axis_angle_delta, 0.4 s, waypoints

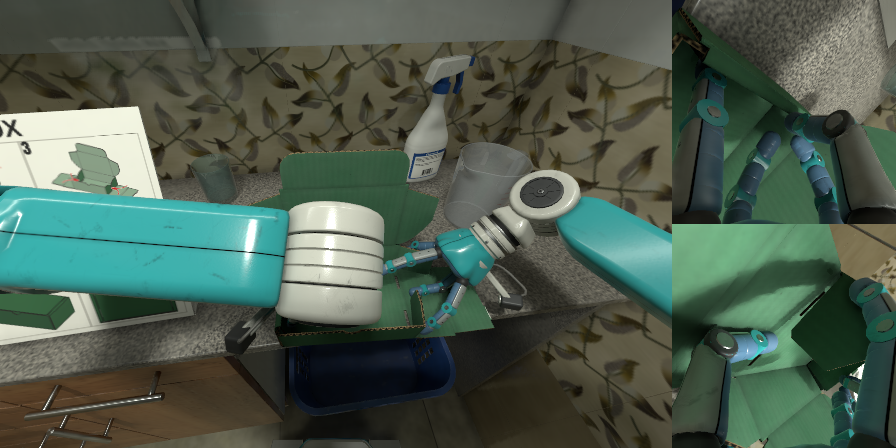R 372 -119 23, -15 70 -70, -3 70 71, 75, tips 0 -16 122, 67 0 124, 0 73 124, -63 0 123. L 364 62 72, 51 28 -82, -16 96 23, 10, tips 0 10 122, 65 0 128, 0 -13 123, -17 0 123. Base. Head 0 45. Camera 157 0 384, 71 0 -71, 0 -100 0

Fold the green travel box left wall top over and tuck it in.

right position: 0.0 0.0 -0.5; rotation: -0.80 0.54 -0.27 0.2; gripper: 8.3; thumb: 0.0 -0.7 0.2; index: -0.3 0.0 0.1; middle: 0.0 0.0 0.0; ring: 0.2 0.0 0.1
left position: 0.1 0.1 -0.1; rotation: 0.76 -0.14 -0.64 0.3; gripper: 1.0; thumb: 0.0 0.0 0.1; index: 0.1 0.0 -0.1; middle: 0.0 0.0 0.0; ring: 0.0 0.0 0.0
base: 0.0 0.0 0.0
